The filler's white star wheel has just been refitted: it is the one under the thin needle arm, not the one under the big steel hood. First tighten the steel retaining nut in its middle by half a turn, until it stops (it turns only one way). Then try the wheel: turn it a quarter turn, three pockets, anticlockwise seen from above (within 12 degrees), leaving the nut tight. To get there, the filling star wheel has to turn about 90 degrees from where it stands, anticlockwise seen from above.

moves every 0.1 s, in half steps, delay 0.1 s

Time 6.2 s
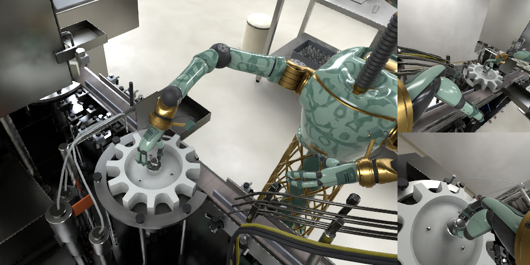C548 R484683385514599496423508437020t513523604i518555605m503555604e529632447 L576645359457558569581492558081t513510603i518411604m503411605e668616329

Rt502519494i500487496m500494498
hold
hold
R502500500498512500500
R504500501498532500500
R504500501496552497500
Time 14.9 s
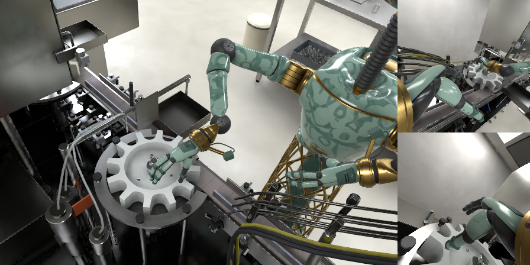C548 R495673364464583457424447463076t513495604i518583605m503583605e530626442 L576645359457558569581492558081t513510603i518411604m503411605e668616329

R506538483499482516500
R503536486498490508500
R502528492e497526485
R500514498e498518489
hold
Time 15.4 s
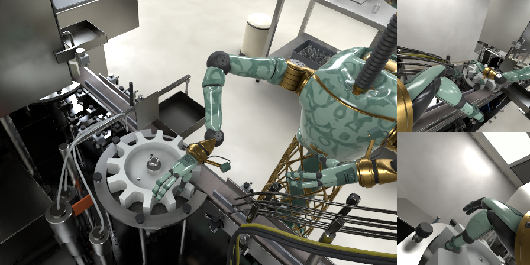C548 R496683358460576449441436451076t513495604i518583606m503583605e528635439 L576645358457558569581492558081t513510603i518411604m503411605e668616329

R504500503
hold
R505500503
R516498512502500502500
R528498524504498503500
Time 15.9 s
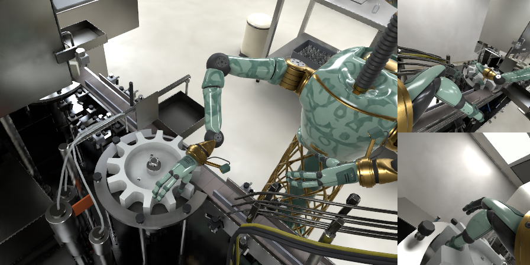C548 R496684358460576449441436451076t513495604i518583606m503583605e528635439 L576645359457558569581492558081t513510603i518411604m503411605e668616329

R538500541504498501500
R543500556504498501500t500498500
R537500567504498501500t500497500
R528500573504498501500
R517500575504498501500t500497499
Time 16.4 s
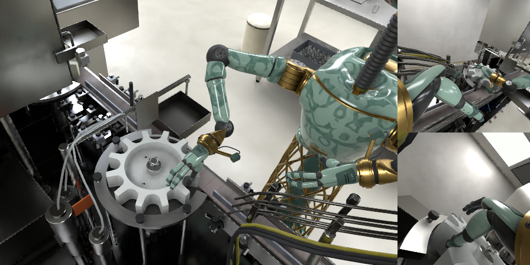C548 R505684370460577451442437448074t513497605i518583606m503583605e529634450 L576645358457558569581492558081t513510603i518411604m503411605e668616329

R507500575506500501500t499497499
R494502576506500501500
R484502574504498501500t499496499
R477500569504498501500t498497499
R471500561504498503500t498497499
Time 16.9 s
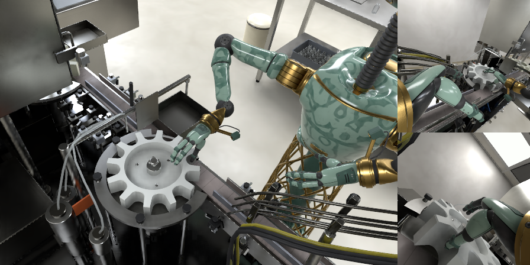C548 R505684390460579454444439444076t514495605i518583605m503583605e537641474 L576645359457558569581492558081t513510603i518411604m503411605e668616329

R469500549t498498499
R471500539504500501500
R476498528504500501500
R482498519t498500499
R492498511
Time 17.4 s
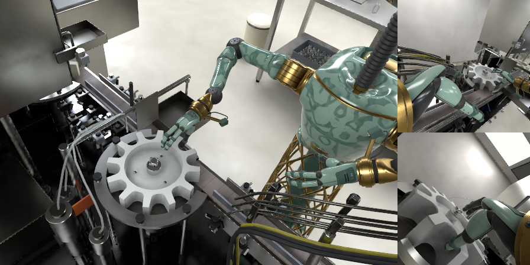C548 R498684401460580456445440442078t513493604i518583606m503583605e548650485 L576645359457558569581492558081t513510603i518411604m503411605e668616329

hold
Rt498500500
hold
Rt498501501
Rt499501501
R504498503
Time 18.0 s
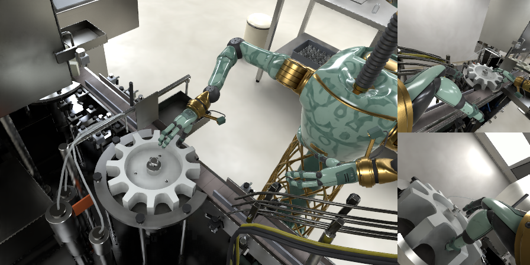C548 R496684403459580456445440442077t512494604i518583605m503583605e548650485 L576645359457558569581492558081t513510603i518411604m503411605e668616329

R505496503t499502500
hold
hold
hold
R504496501
R510476502t499493499i500506499m500506500
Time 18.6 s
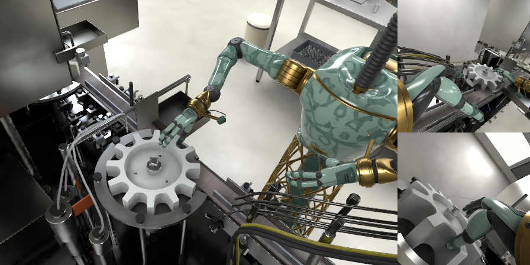C548 R496684403459580456445440442075t513496604i518583605m503583605e549650486 L576645359457558569581492558081t513510603i518411604m503411605e668616329

R519452508t499492498
R529432518t500494499
R533420527t501498500
R534424534
R531434537
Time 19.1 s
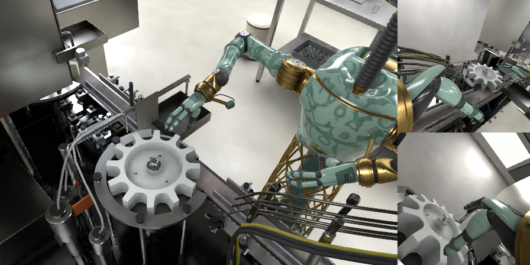C548 R502668408459580456445440442081t512488603i518589604m503589605e554647490 L576645359457558569581492558081t513510603i518411604m503411605e668616329

R526448534
R519462526
R511478515
R505492505
hold
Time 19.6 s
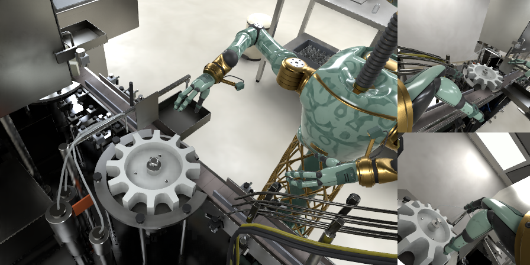C548 R507658414459580456445440442081t513489603i518589604m503589605e564642496 L576645359457558569581492558081t513510603i518411604m503411605e667616329

hold
hold
hold
hold
hold
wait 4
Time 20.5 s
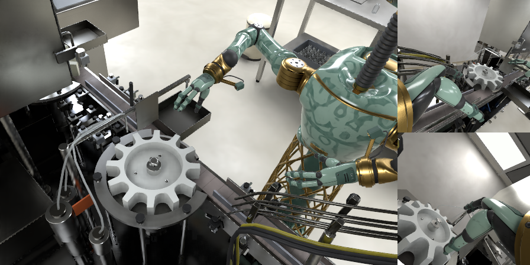C548 R507658415459580456445440442081t513489603i518589604m503589605e564642496 L576645359457558568581492558081t513510603i518411604m503411605e668616329

hold
hold
hold
hold
hold
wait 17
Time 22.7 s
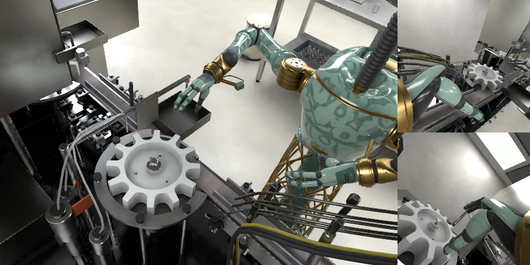C548 R507658415459580456445440442081t513489603i518589604m503589605e564642496 L576645359457558568581492558081t513510603i518411604m503411605e668616329

hold
hold
hold
hold
hold
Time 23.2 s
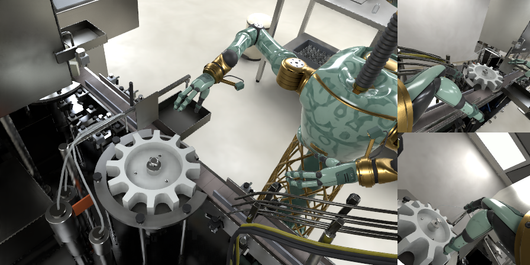C548 R507658415459580456445440442081t513489603i518589604m503589605e564642496 L576645359457558568581492558081t513510603i518411604m503411605e668616329

hold
hold
hold
hold
hold
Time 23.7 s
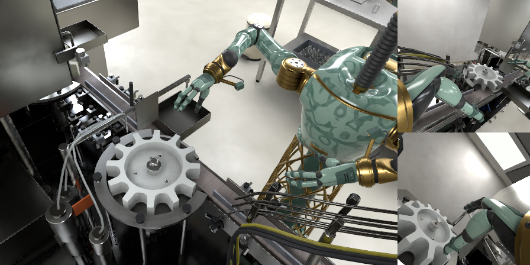C548 R507658415459580456445440442081t513489603i518589604m503589605e564642496 L576645359457558568581492558081t513510603i518411604m503411605e668616329

hold
hold
hold
hold
hold
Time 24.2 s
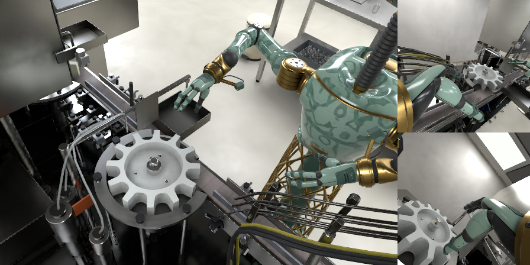C548 R507658415459580456445440442081t513489603i518589604m503589605e564642496 L576645359457558568581492558081t513510603i518411604m503411605e668616329

hold
hold
hold
hold
hold
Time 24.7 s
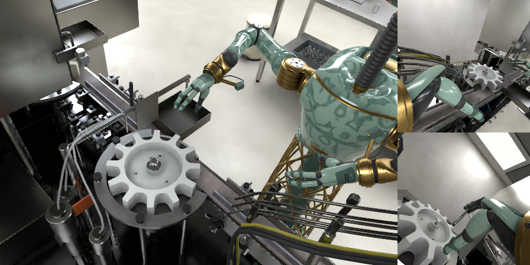C548 R507658415459580456445440442081t513489603i518589604m503589605e564642496 L576645359457558568581492558081t513510603i518411604m503411605e668616329

done
